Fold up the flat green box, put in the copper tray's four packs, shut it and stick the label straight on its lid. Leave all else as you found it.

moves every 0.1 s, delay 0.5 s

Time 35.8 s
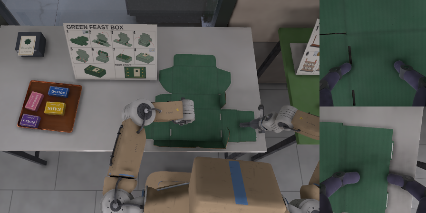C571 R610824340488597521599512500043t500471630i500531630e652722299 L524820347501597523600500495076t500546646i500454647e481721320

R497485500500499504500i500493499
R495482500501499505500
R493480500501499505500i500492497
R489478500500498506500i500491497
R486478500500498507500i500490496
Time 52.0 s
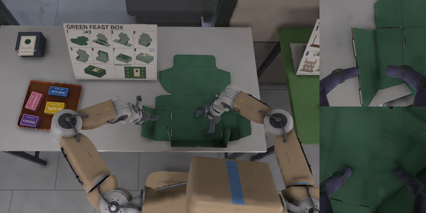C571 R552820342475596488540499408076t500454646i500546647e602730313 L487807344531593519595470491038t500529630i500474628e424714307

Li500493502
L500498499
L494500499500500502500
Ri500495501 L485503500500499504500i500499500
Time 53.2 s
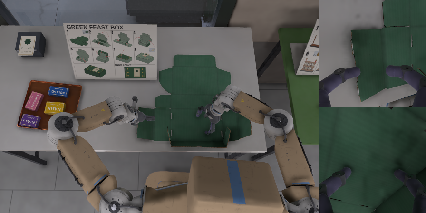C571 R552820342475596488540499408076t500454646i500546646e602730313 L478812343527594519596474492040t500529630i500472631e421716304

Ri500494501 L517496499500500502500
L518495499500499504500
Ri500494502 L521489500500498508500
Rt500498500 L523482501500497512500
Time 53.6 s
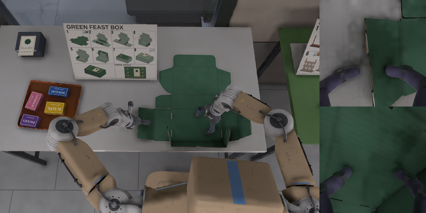C571 R552820342475596489540500408076t500454646i500547646e602729312 L476823342531593519595470491039t500529630i500473631e420723303

Ri500493502 L524474502500498511500
L525469502500498508500
L526466501500499505500
L527466500500500501500i500501499e525477508
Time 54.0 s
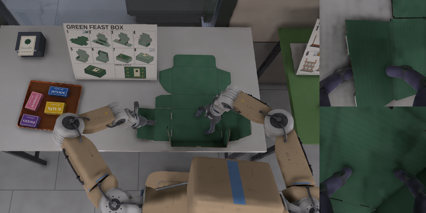C571 R552820342475596489539500408076t500454646i500547646e602729312 L484821342525595519597476493040t500529630i500472631e427722309

L530469499500501498500
L533472499500501495500
L536477498499502491500i500502499
L538482497499502488500i500503499
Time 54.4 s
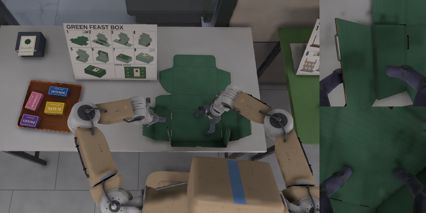C571 R552820342475596488540499408076t500453646i500546647e602729312 L493809343513597520599487496041t500529630i500471631e440713316

L536489496499503487500
L535496496499503486500
L531500497499502488500
L524501498499502491500i500502500
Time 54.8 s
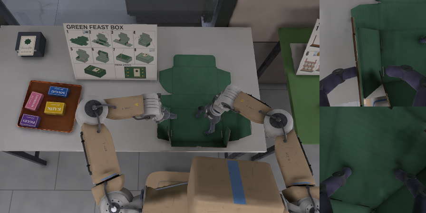C571 R552820342475596488540499408076t500453646i500546647e602729312 L507798343521596520598480494042t500529630i500470631e446707317

L515500499
Rt500499501 L507500499i500501501
L502500499500500499500i500500501
hold
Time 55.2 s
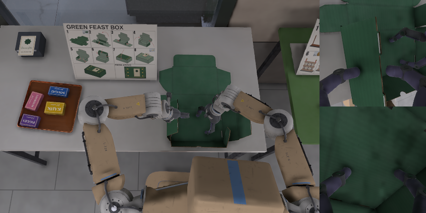C571 R552820342475596488540499408076t500453646i500546647e602729312 L522795342538591517592463491039t500529630i500473630e446711318

Rt500499500 L499499499
Ri500494501 L493498504499500501500i500499501
L485496510498500503500
L475495518496499504500i500498501
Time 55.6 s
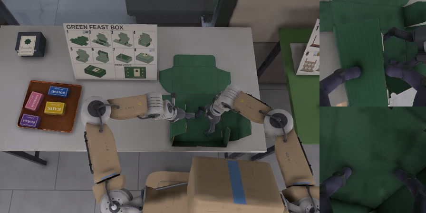C571 R552820342475596488540499408076t500454646i500546647e602729312 L526796341542589516591459490038t500529630i500474630e447713318

L467494526495499505500
Rt500500501 L466498533495499505500
L469503539496500504500
L474511542497500503500
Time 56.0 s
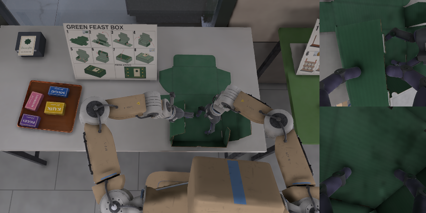C571 R552820342475596488540499408076t500453646i500546646e602729312 L523795343541590515591460491039t500529630i500473630e446712318

L477517543498499503500
L480529535499499506500
L483542522500499512500
Rt500499500 L488549510501499514500
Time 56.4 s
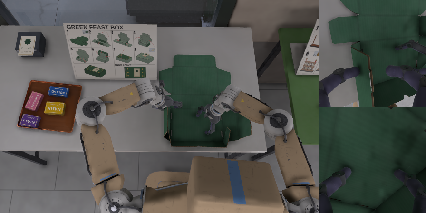C571 R552820342475596488540499408076t500454646i500546646e602729312 L509795357535593508594465494040t500529630i500472631e445710317

Ri500493502 L494547501501499514500
L500537498501499510500
L506525498501499506500
L508513499
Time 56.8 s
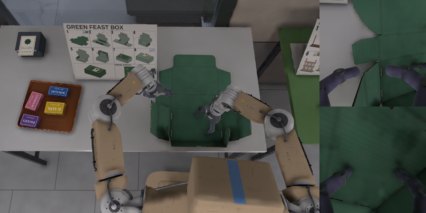C571 R552820342475596489540500408076t500454646i500547646e602729313 L499807371527596505596474496040t500529630i500472631e459717321

L509504499
Ri500493501 L508500498
L507499498
L504499498i500501500
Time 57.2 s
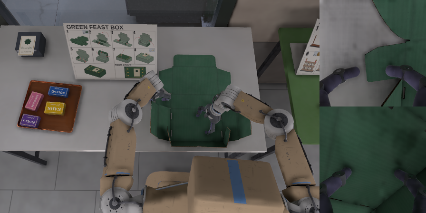C571 R552820342475596488540499408076t500454646i500546647e602729313 L498823372513599506599487497040t500529630i500472631e472728320

hold
L502500498i500504500
hold
Li500505500
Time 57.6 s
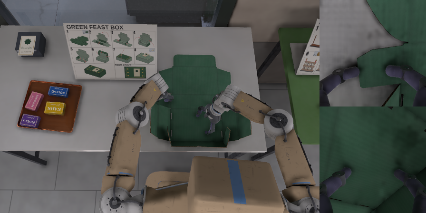C571 R552820342475596488540499408076t500453646i500546646e602729312 L501824372512599506599488497042t500529630i500470631e476730320

L502497498500500499500
Ri500493502 L503493498500500498500i500506500
L503488498500500496500
L504484498500500495500i500507498
L505481498500500495500i500508498
L508478498500500494500i500509497
L512476498500501492500
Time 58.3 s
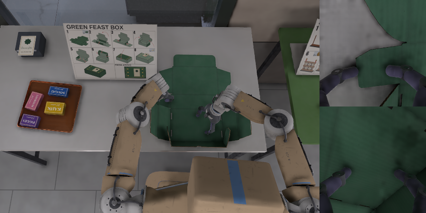C571 R552820342475596488540499408076t500453646i500546646e602729312 L502824372512599506599488497043t500529630i500469631e475729320

L515477498500501492500i500510497
Rt500500501 L518479498500501492500i500510497
L519484498500501493500
L514491498
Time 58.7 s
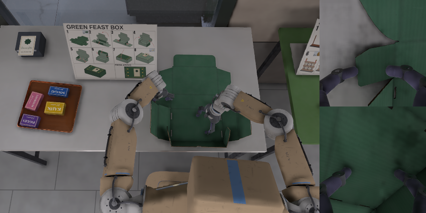C571 R552820342475596488540499408076t500454646i500546647e602729312 L502818372518598507598482497043t500529630i500469632e468723321

L508496498499500497500
Li500500502
Li500498503
L500500498500500500500i500496503
